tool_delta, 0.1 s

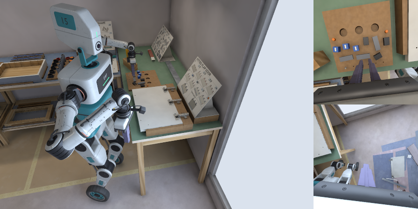R -139 748 632, 0 100 0, -19 0 -98, 0. L -207 949 1582, 0 100 -1, 22 -1 -98, 21. Base. Camera 1028, 1 64 77, 100 -1 0

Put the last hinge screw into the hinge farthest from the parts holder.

R500500500 L481451503501500500500 B500500500
